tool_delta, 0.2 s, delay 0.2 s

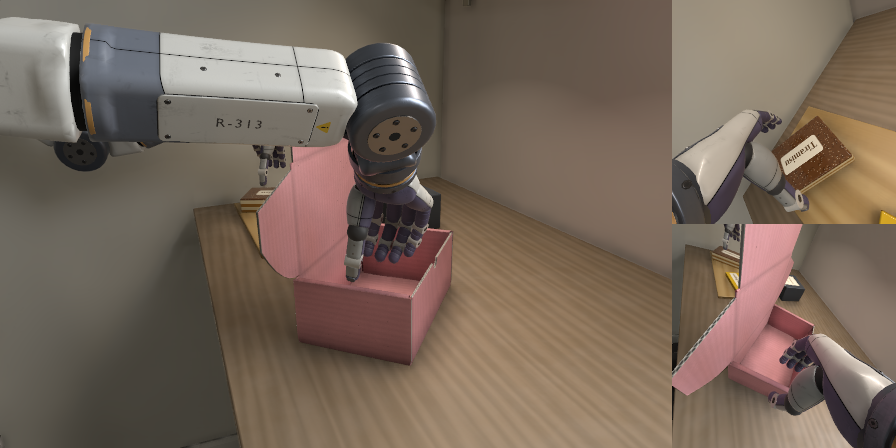R 22 230 531, -22 97 10, 40 0 92, 48, tips 15 16 124, 21 78 125, 4 78 125, -12 79 122, -27 81 109. L -158 267 1127, 0 100 6, -19 6 -98, 96, tips 15 19 120, 21 -113 120, 4 -113 121, -13 -113 118, -28 -108 100. Base. Camera 1181, -1 33 94, 100 4 0

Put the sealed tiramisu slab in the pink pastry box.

R500500500500500500500t500499500i500499500m500500500r500500500l500500500 L508492509501500491500t500500500i500501499m500499500r500500500l499496497
